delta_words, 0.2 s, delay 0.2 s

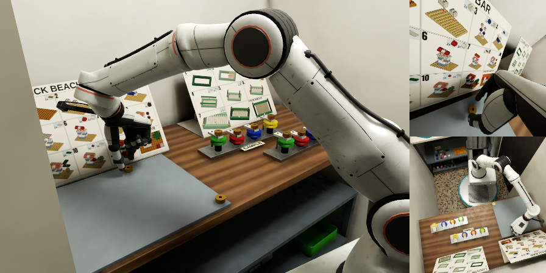R -243 457 852, 0 100 0, 24 0 97, 22, tips 21 36 176, 22 97 178, 9 62 105, -14 57 94, -30 56 84. Base. Camera 1330, 0 41 91, 100 1 0

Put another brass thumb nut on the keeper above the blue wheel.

R right 2 down 4 near 1 tipaway 0 close 1t500500500i500500500m500500499r500500500l500500500 B500500500
